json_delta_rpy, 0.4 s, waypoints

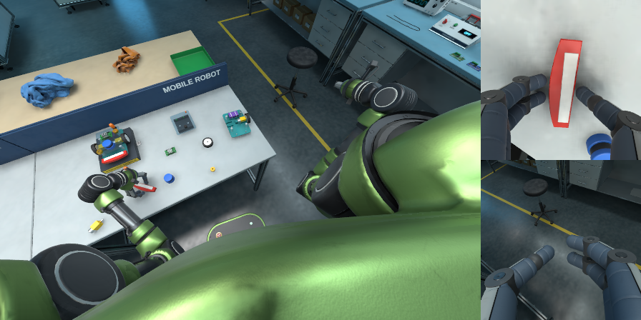R 446 -589 1191, 58 -58 -57, -71 -71 0, 14, tips 0 -16 146, 12 15 147, -12 14 147. L 448 353 879, 0 0 -100, 83 -56 0, 35, tips 0 27 145, 12 -25 147, -12 -25 147. Base. Camera 91 -21 1633, 41 -14 -90, -33 -94 0

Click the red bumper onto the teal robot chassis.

{"right": {"position": {"x": -0.1, "y": 0.2, "z": -0.3}, "thumb": {"thumb_x": 0.0, "thumb_y": 0.2, "thumb_z": -0.1}, "index": {"index_x": 0.0, "index_y": 0.1, "index_z": 0.0}, "middle": {"middle_x": 0.0, "middle_y": -0.1, "middle_z": 0.0}}, "left": {"position": {"x": 0.3, "y": 0.2, "z": -1.9}, "rotation": {"roll": 0.1, "pitch": -0.1, "yaw": 0.0}, "grip": 0.09, "thumb": {"thumb_x": 0.0, "thumb_y": -4.9, "thumb_z": 0.0}, "index": {"index_x": 0.0, "index_y": 6.8, "index_z": 0.1}, "middle": {"middle_x": 0.0, "middle_y": 7.9, "middle_z": 0.0}}, "base": {"forward": 0.1, "left": 0.2, "turn_left": 0.0}}
